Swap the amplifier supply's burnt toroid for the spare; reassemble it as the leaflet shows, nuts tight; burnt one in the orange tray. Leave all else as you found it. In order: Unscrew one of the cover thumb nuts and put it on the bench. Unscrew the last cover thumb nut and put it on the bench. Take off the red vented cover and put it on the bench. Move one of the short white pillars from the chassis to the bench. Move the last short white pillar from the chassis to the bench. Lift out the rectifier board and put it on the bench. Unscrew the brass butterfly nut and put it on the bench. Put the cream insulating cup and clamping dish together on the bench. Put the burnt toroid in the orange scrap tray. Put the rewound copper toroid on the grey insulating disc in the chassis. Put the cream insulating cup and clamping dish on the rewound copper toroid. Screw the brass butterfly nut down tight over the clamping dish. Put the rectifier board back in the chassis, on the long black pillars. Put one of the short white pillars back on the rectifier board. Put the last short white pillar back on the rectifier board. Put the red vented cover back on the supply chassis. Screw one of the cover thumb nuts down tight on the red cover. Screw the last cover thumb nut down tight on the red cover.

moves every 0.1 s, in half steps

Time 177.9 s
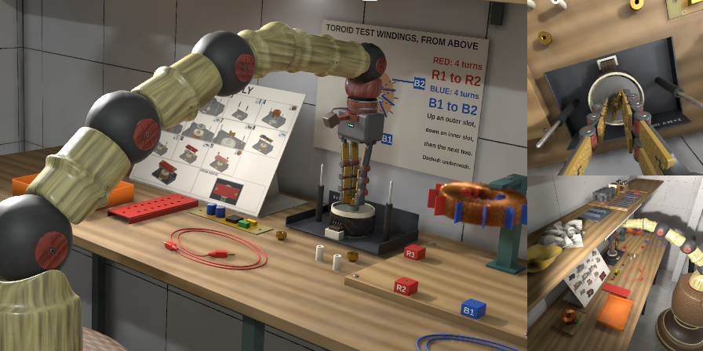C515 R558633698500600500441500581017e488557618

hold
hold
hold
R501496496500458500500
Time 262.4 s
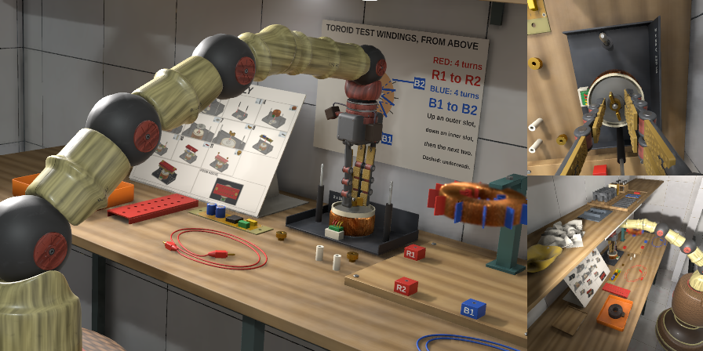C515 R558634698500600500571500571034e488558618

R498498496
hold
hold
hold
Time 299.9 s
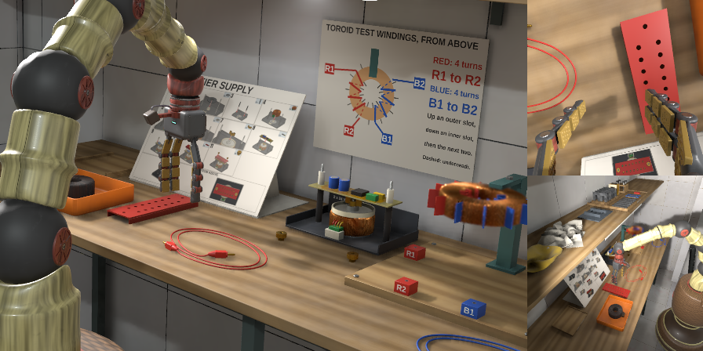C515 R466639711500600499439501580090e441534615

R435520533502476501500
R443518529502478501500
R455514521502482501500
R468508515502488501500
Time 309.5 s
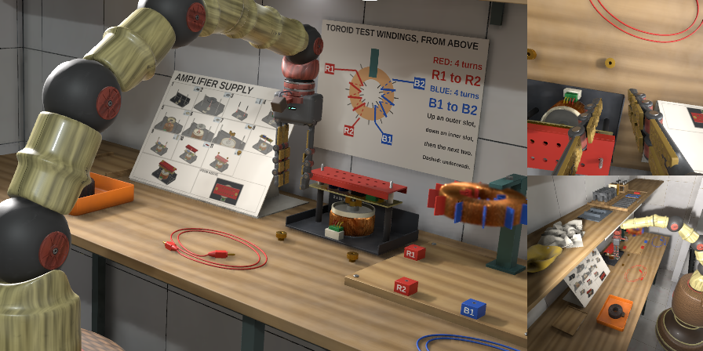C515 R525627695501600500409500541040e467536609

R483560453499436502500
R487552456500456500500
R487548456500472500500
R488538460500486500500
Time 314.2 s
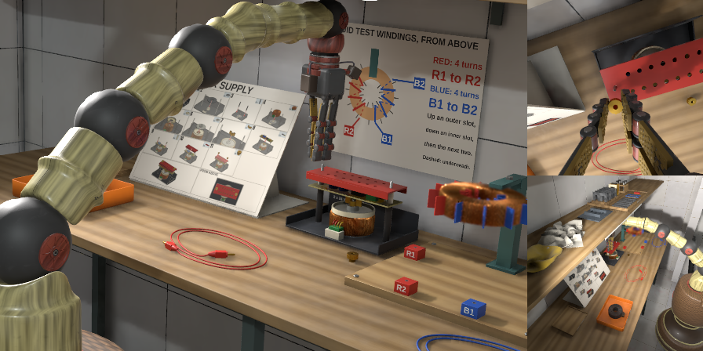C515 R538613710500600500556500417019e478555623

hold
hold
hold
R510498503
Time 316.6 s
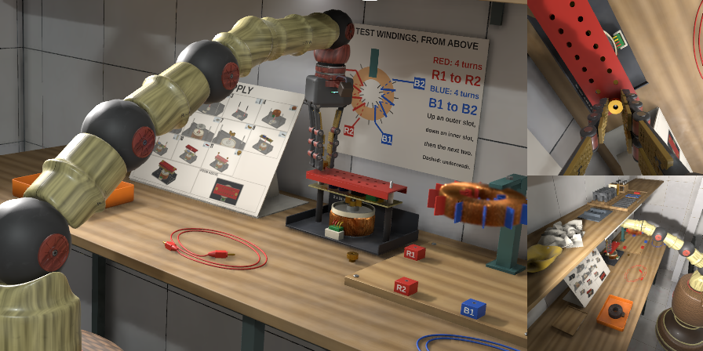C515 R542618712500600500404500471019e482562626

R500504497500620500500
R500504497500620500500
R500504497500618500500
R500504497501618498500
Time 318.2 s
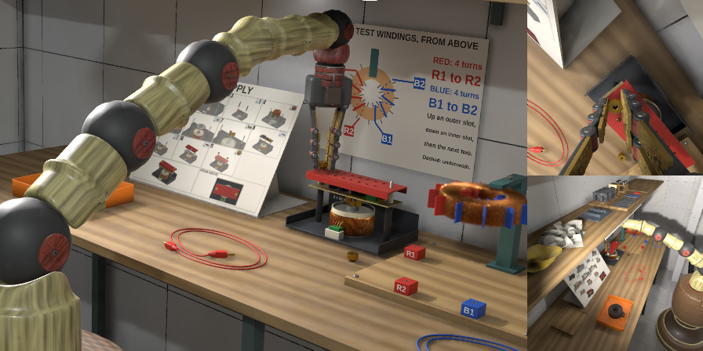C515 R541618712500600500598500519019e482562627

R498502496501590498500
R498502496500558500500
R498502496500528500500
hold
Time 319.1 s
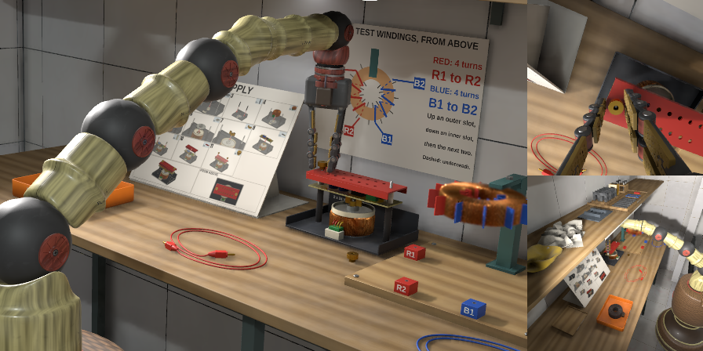C515 R541619712500600500596500473029e481561626

hold
hold
R498496496500454500500
R499496494500408500500
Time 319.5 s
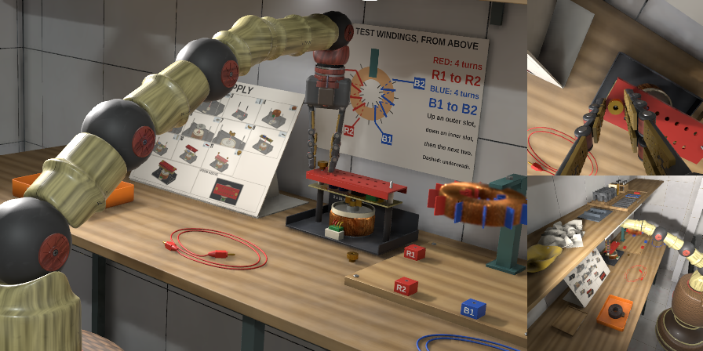C515 R541619712500600500600500493029e481561626

R499498494500384500500
R499498494500382500500
R499496494500380500500
R499496494502380501500
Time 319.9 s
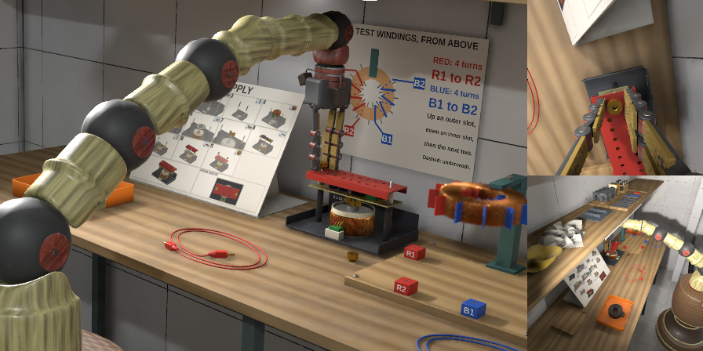C515 R542619712500600500572500570029e481561626

R498496493502382501500
R499496494500382500500
R498496496500382500500
R498498496500382500500
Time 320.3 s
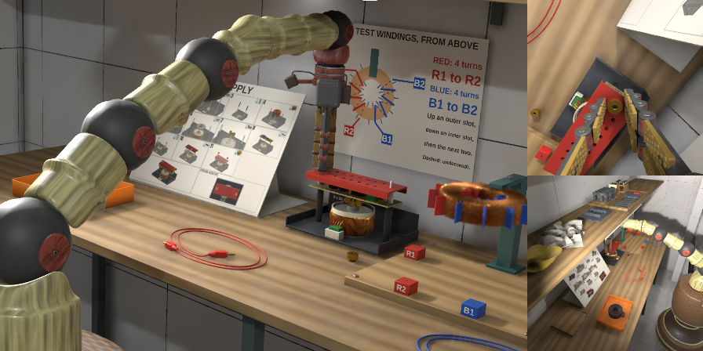C515 R542619712500600500496500600029e481561626

R499498494500382500500
R499496494500382500500
R499496494500382500500
R501498496500382500500
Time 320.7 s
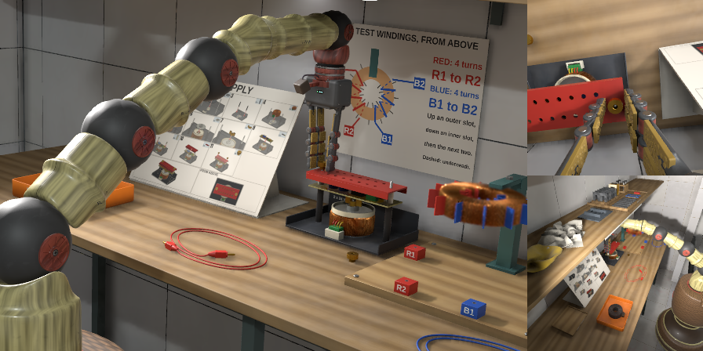C515 R542619712500600500423500564029e481560626

R500496497500382500500
R498496496499382502500
R498496496500382503500
R498498496502382501500
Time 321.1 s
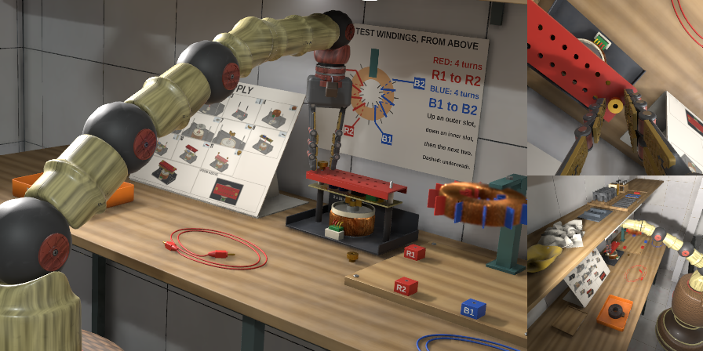C515 R542618712499600500401499486029e482562627

R499498494502382501500
R497496495501382498500
R498496496500382500500
R498496496500380500500
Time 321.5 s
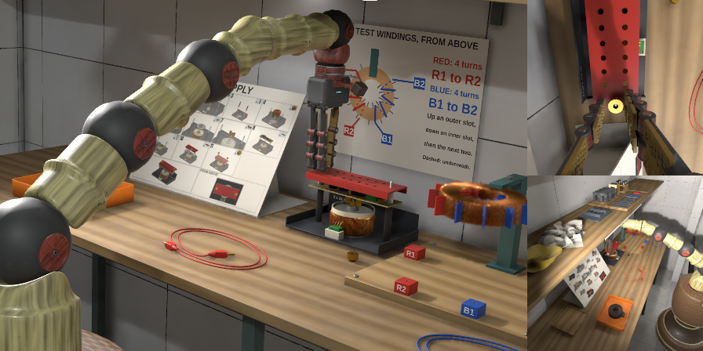C515 R542618712500600500444500417029e482561626

R498498496500380500500
R497498495502382501500
R497494495502382501500
R499496494502388501481
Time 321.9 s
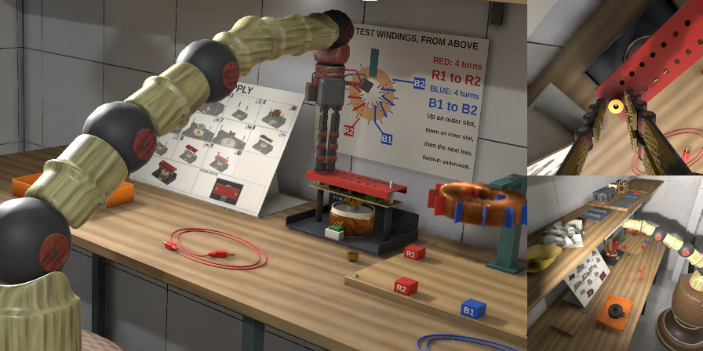C515 R542618712500600500524500403029e482561627

R499498494500414500500
R498498496500444500500
R497496495500472500500
hold
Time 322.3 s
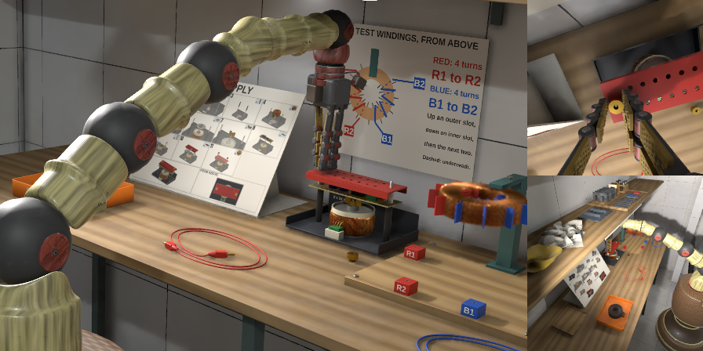C515 R542618712500600499557500418020e482562627

hold
hold
hold
hold
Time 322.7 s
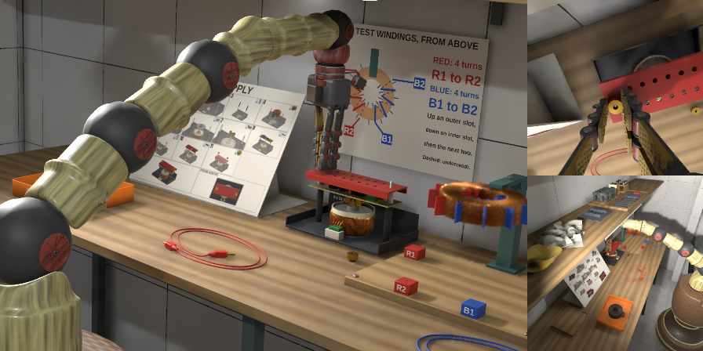C515 R542618712500600499557500417019e482561627

R498498496501546498500
R498498496501592498500
R498498496500618500500
R498498496500620500500
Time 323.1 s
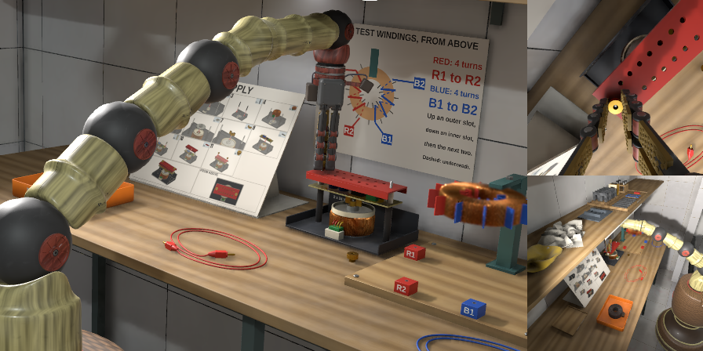C515 R542618712500600500509500400019e482561627

R498498496500620500500
R498498496500618500500
R498498496501618498500
R498498496501620498500
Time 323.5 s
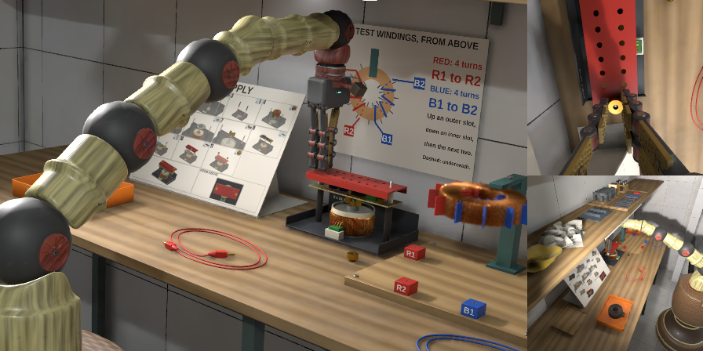C515 R542618712500600500425500434019e482561626

R498498496500620500500
R498498496500618500500
R498498496500618500500
R498498496500620500500
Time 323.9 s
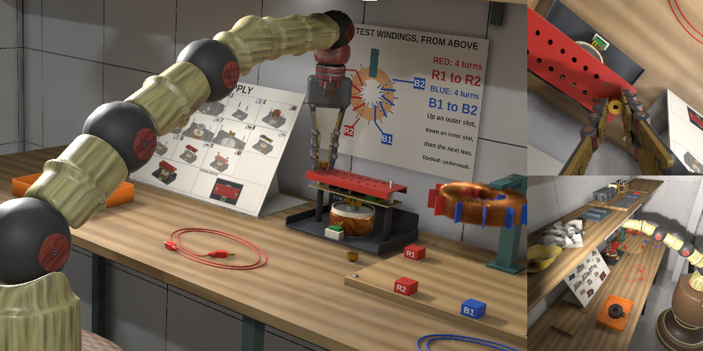C515 R542618712499600500401499512019e482561626

R500498497501620498500
R500498497501618498500
R500498497500618500500
R500498497498620499500
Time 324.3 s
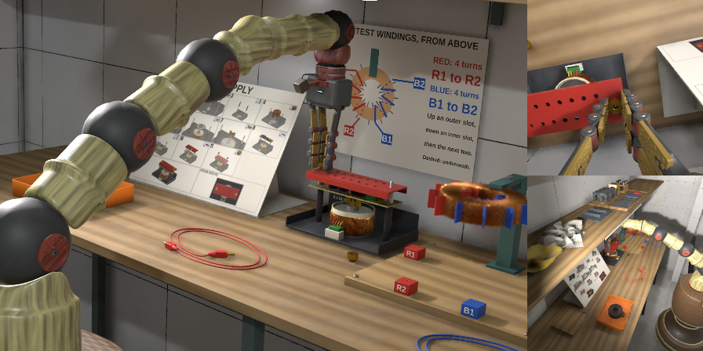C515 R542618712499600500443500582019e482561626

R500498497498620499500
R500498497500618497500
R500498497500618497500
R500498497500620497500
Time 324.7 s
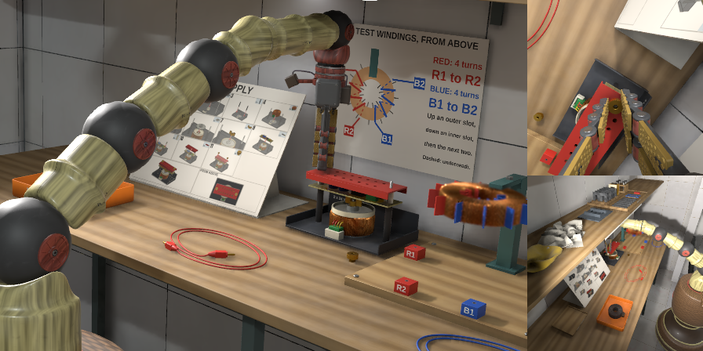C515 R541618712499600500522500597019e482561626

R500496497501620498500
R500496497501618498500
R500496497501618498500
R498496496500620497500
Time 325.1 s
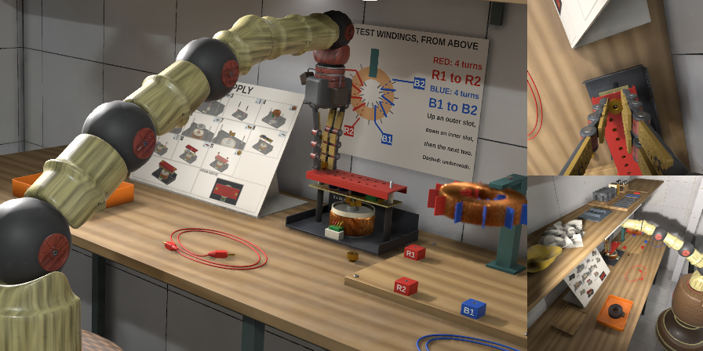C515 R541618712499600500587500549019e481561626

R498496496498620499500
R498496496500614500510
R498496496501588498500
R498496496501556498500
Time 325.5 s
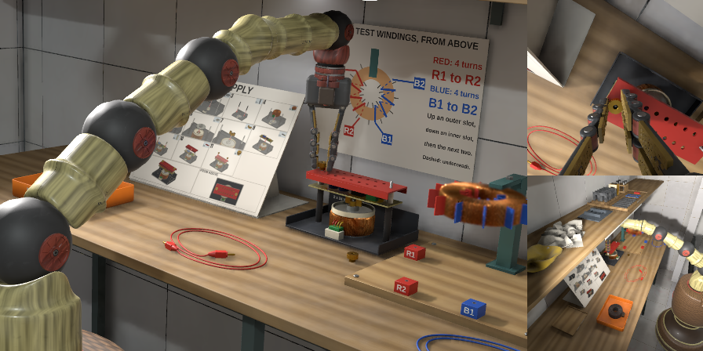C515 R541619712500600500598500480019e481560626

R498496496500526500500
hold
R499498494
R499498494500500500500
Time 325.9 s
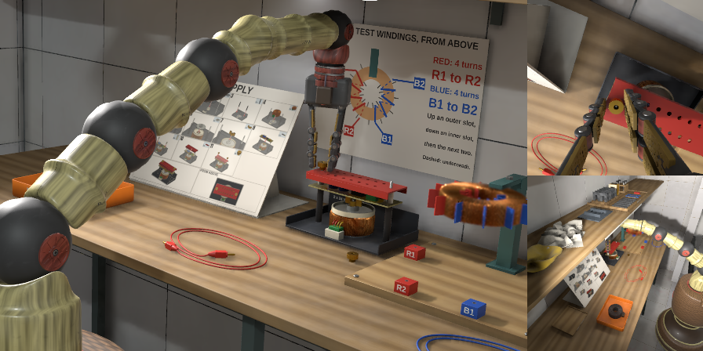C515 R541618712500600500596500473029e481561626

R499498494
hold
hold
hold
R499496494500454500500
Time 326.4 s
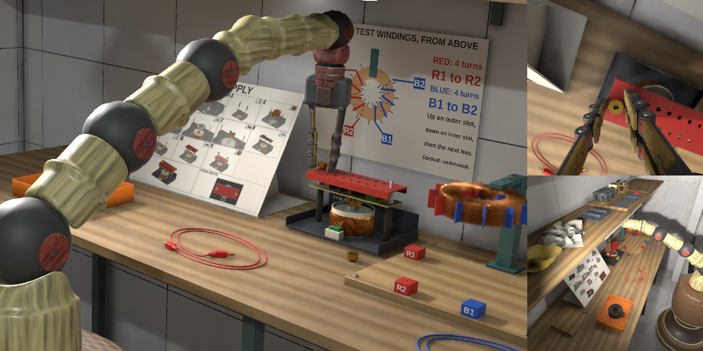C515 R541618712500600500597500475029e481561626

R499498494500406500500
R498498493500382500500
R498496493502382501500
R498496493502382501500
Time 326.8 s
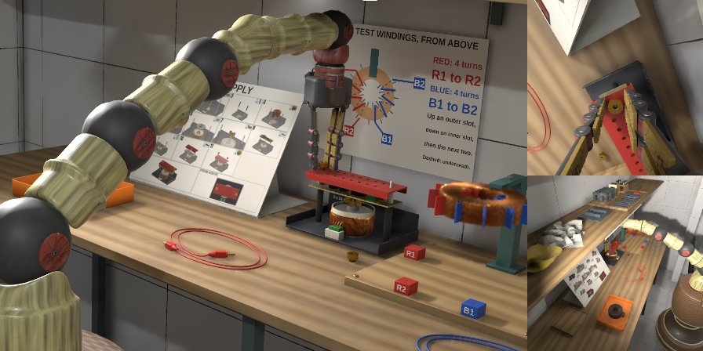C515 R541618712500600500585500553029e481560626

R499498494502382501500
R499498494500382500500
R499496494500382500500
R499498494500382500500
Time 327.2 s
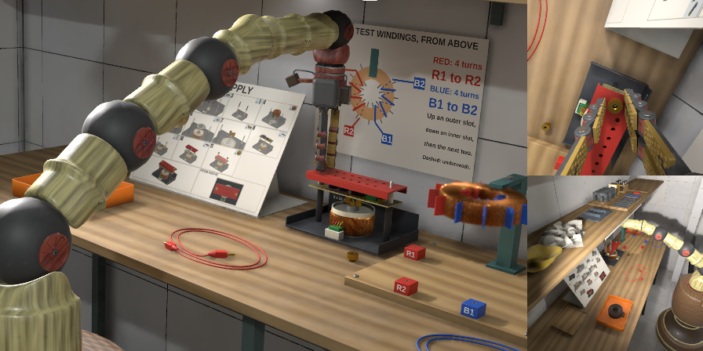C515 R542618712500600500517500599029e481560626

R499498494502382501500
R499498494502382501500
R501496496500382500500
R500496497500382500500
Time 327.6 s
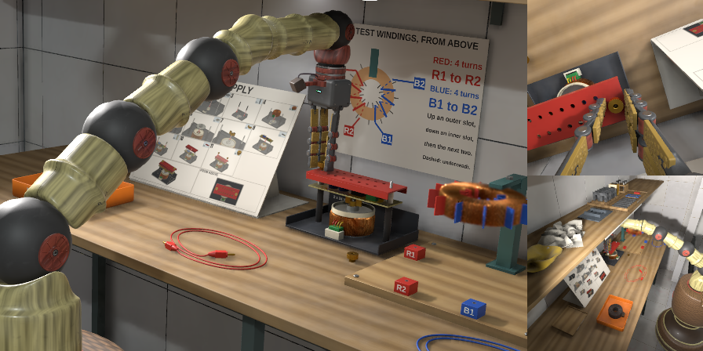C515 R542618712500600500438500579029e481560626

R498498496500382500500
R498498496500382500500
R498496496500382500500
R498498496500382500500
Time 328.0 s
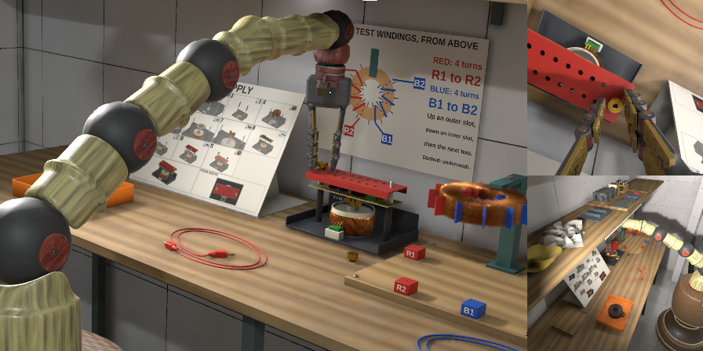C515 R542619712500600500400500507029e482561626

R499498494502382501500
R499496494502382501500
R498496496500380500500
R497498497500380500500
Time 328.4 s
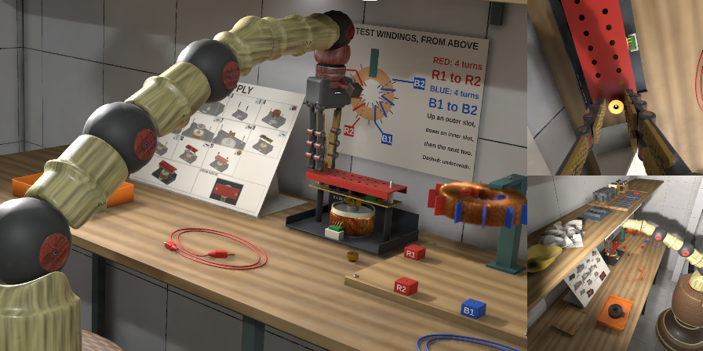C515 R542619712500600500428500430029e482561626

R497496497500382500500
R499496494502382501500
R498496493502382501500
R498498493502382501500
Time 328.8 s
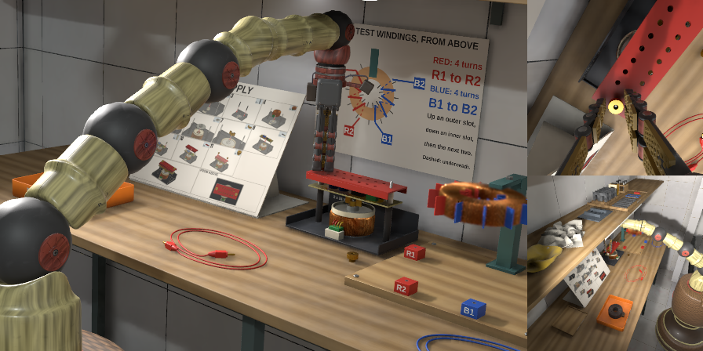C515 R542619712500600500504500400029e482561627

R497496495500388500481
R498498496500412500500
R498498496500444500500
R499498494502474501500
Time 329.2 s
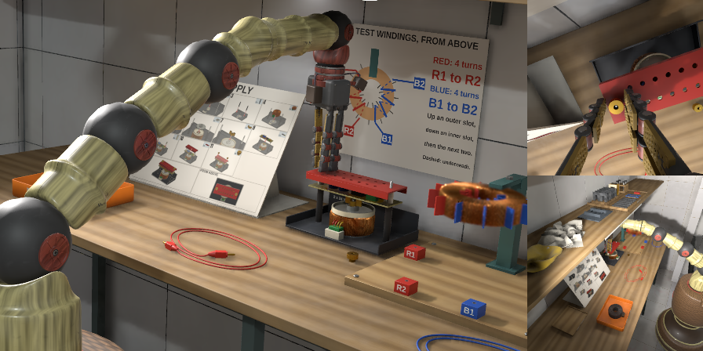C515 R542619713500600499555500417027e482562627

hold
R499496494501498498500
hold
R498496496500500500500
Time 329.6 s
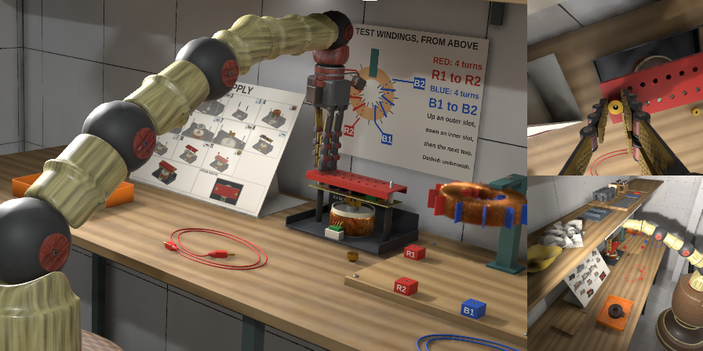C515 R542619712500600500557500418019e481561626

hold
hold
R498496496501546498500
R498496496501594498500
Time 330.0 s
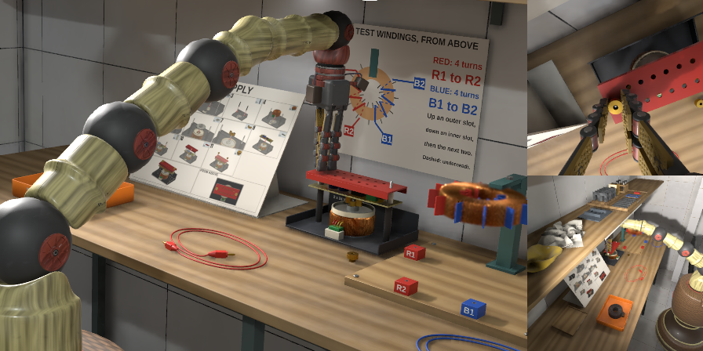C515 R542619712500600500548500412019e481561626

R498496496500618500500
R498496496500618500500
R498496496500618500500
R498496496500618500500
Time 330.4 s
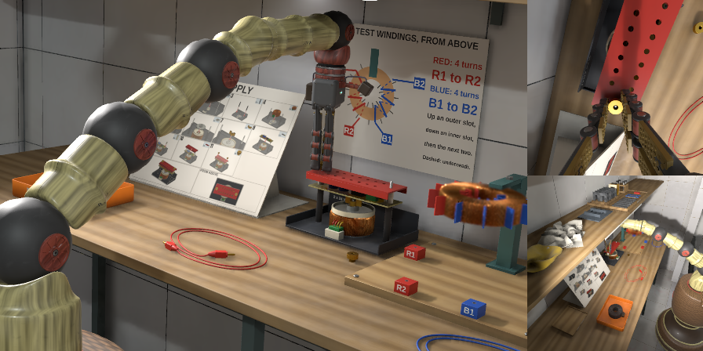C515 R542619712500600500457500409019e482561626

R498496496500618500500
R498496496500618500500
R498496496500620500500
R498496496500620500500
